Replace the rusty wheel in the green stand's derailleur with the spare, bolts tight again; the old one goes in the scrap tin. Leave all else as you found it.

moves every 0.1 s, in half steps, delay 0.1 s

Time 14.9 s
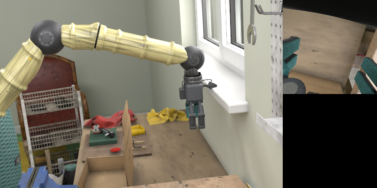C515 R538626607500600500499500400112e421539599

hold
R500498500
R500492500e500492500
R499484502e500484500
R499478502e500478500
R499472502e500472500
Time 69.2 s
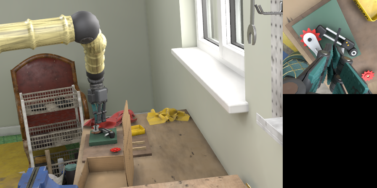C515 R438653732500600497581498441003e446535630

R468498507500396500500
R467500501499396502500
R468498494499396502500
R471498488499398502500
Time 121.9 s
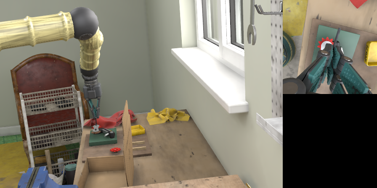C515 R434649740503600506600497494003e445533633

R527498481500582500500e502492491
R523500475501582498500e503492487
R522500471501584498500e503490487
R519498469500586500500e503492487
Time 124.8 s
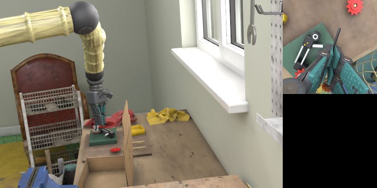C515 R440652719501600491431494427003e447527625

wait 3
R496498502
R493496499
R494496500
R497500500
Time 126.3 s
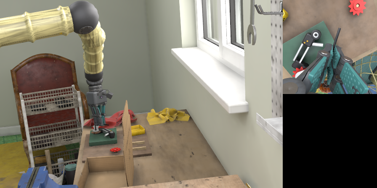C515 R439653719501600491435494425003e447527626

hold
hold
R502500504504480498500e502506494
R507500511505456497500
R510500519504430498500e500504500
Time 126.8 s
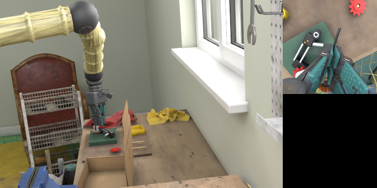C515 R439653719503600492439495421003e447527625

R509500526501410498500e499510507
R504500529500402500500e498508512
R500500531500400500500e498508512
R493500530502400501500e498504509
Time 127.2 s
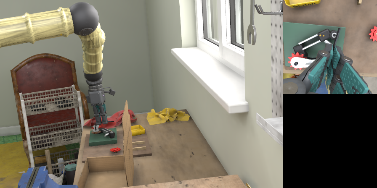C515 R441653725507600497497497400003e446528627

R488500529502400501500e498504509
R482500527500398500500e498506509
R479500522500400500500e500510503
R476500516502400501500e501508498
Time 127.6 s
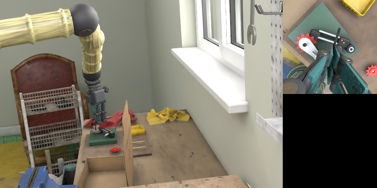C515 R438653731507600502567497426003e446529630

R473500511502400501500e501508498
R471500507500402500500e502510494
R471498504500404500500e502510494
R470500498499404502500e501502496
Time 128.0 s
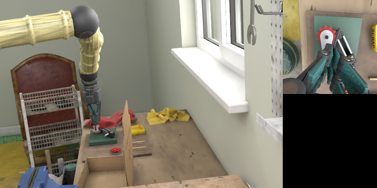C515 R433653733503600507600497493003e446531629

R472500492502404501500e503504487
R475500486502406501500e504510485
R477500483502406501500e504510485
R481500482499408502500e503506487
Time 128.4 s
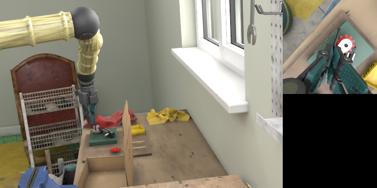C515 R427653731498600507579497561003e447532627

R484500479499410502500e503506487
R488500477500410500500e504506483
R494498474502408501500e504506483
R498498472500408503500e503502484
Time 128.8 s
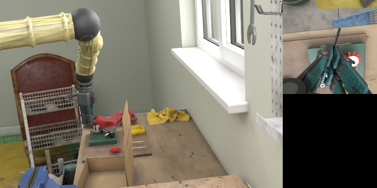C515 R424653727494600504522497597003e448533624

R502498473499410502500e503502484
R506500474500410500500e503504484
R511500478500410500500e502500488
R515500479499410502500e501502496
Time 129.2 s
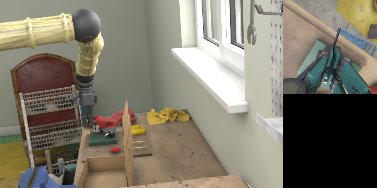C515 R425653721493600500455497589003e448533620

R518498481497410500500e501500496
R522500487500408500500e501502496
R523502491500412500500e500502500
R521498494500428500500e500500500
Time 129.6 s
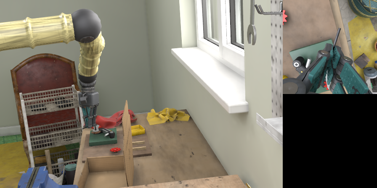C515 R429653717495600495408497540003e449534618

R515498497500448500500e500500500
R508494499500472500500e500498500
R503488500498490499500
R500482500
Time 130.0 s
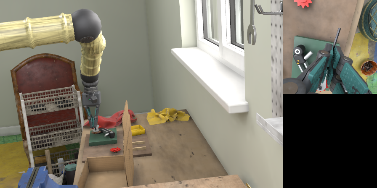C515 R432653716497600494400497500003e449533618

R497480500
hold
R500496500
hold
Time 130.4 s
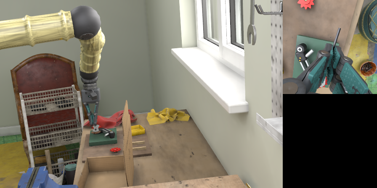C515 R432649716498600493400498500003e449531617

hold
R497498500500516500500
R497498497500536500500e501500493
R504498493500558500500e503502481
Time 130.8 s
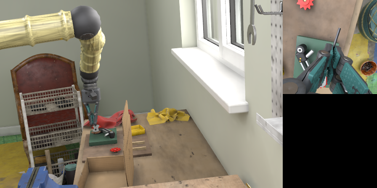C515 R432649716497600493400498504003e449531617

R513498488500574500500e504500474
R520500486501578498500e504498474
R526502485500578500500e504502474
R530500489500578500500e504504474
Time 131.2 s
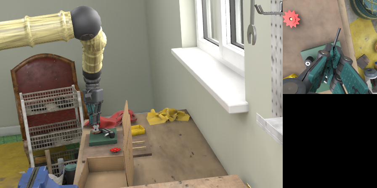C515 R435649714494600495415498553003e449531613

R533502492501580498500e502502479
R536502491501580498500e501498483
R541500492500580500500e501498483
R544498495500580500500e501498483
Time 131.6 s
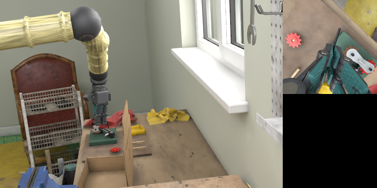C515 R442650711493600500461497592003e450531608

R545502496498578499500e501498490
R549504495500578497500e501500490
R555500494501580498500e501496490
R559500492501582498500e501496490
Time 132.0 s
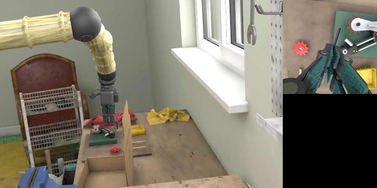C515 R452650710494600503520498598003e450531605

R562502492500580500500e501502493
R568510487500578500500e501508496
R578518479501576498500e501506496
R587530471500572497500e501516496
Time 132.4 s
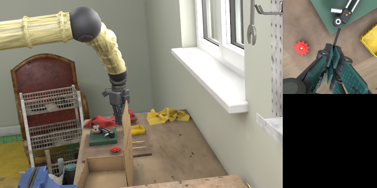C515 R467651708496600507573498568003e451531603

R592538465498566499500e501528496
R588542464498560499500
R577540471496552499500
R545532483491532498500
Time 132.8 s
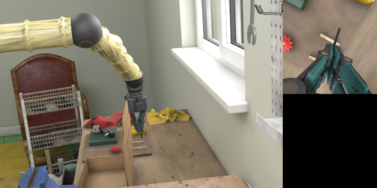C515 R487659702500600507597499524003e451537603

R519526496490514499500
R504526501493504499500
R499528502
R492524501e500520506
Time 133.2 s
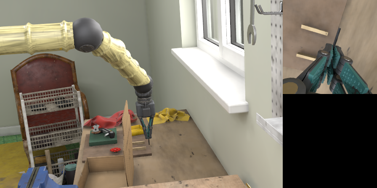C515 R493666700500600501600500508003e450541609

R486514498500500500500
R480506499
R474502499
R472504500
